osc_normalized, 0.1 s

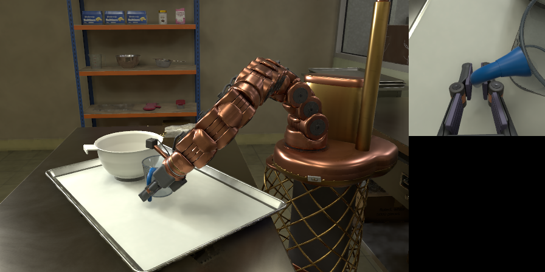R 738 -117 39, 20 -67 -71, -97 -26 -3, 12. Camera 1277 603 488, -70 -65 -30, -68 73 -1

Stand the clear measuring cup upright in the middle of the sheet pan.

[0.000, 0.000, 0.000, 0.000, 0.000, 0.000, 0.30]
